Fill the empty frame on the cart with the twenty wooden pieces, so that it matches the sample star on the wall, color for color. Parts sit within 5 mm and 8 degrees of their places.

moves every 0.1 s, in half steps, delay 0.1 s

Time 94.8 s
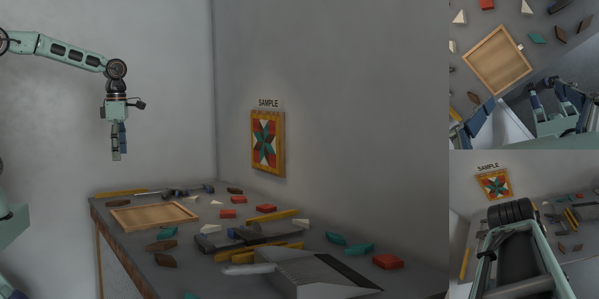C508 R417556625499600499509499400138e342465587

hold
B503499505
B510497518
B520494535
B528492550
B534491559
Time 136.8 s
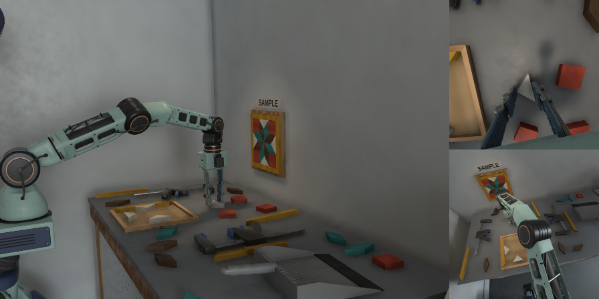C508 R490608684500600500582500558038e431523621

hold
R500492500
R496482497500502500500
R477470489500504500500e494460474
R453464475500506500500e488432455
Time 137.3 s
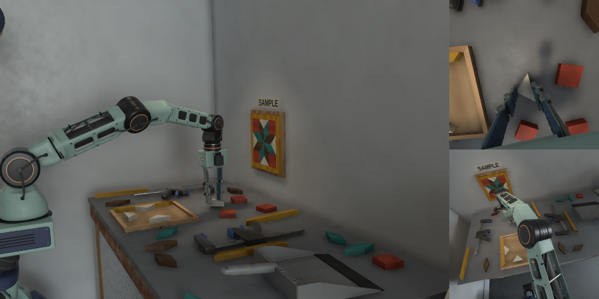C508 R488605683500600500582500557037e430519618

R434466462500508500500e476414443
R420472456500510500500e467410443
R415478454499510503500
R414484452499512503500
R415492451499512503500
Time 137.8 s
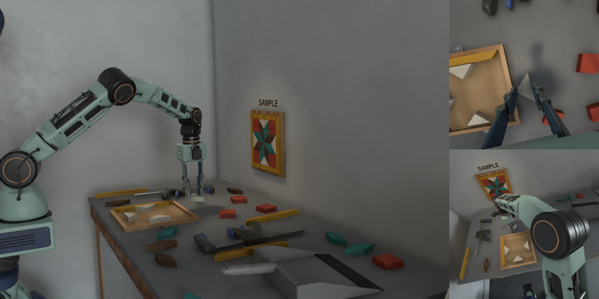C508 R467598671501600501588499548037e420495603

R422498457499510503500
R440510466499508503500
R461518478
R480514490499502503500
hold
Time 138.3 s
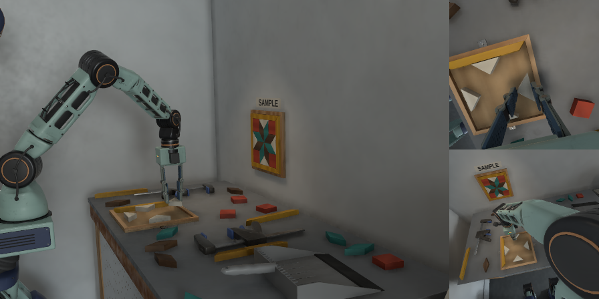C508 R453600663500600500590500543037e413486598

hold
hold
hold
R499510503498500501500
R497522504
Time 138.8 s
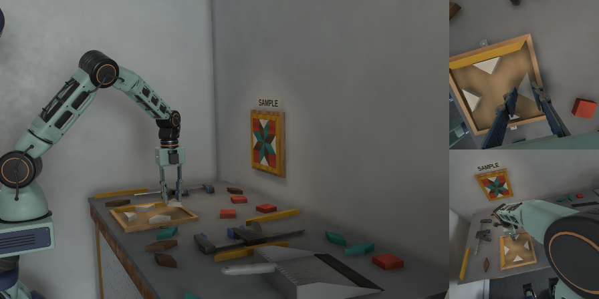C508 R453600663500600500591500542037e413486598

R496526502
R499522498499502498500
R501518497
R500514500500500500500
R499508503
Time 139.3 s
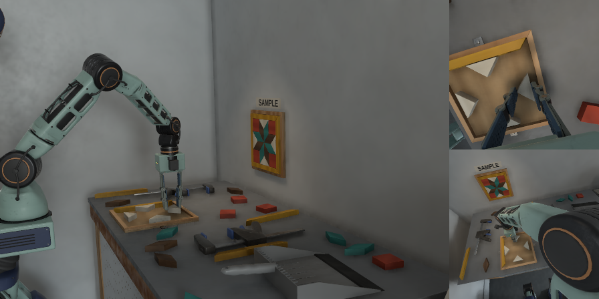C508 R452606663500600499591501542037e415488600

hold
R500502500
hold
R500502500498500501510
R500502500498500501507
hold
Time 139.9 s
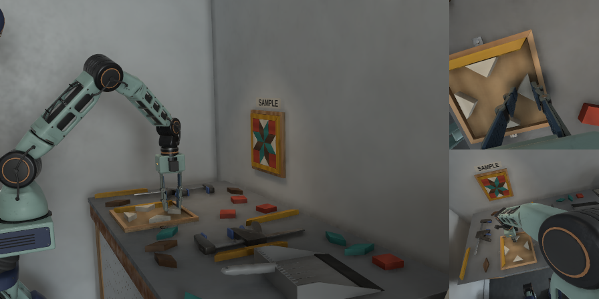C508 R452607663499600499591501542041e415489601

hold
hold
hold
R500490500
R504480498500502500500
R525470488502514499500
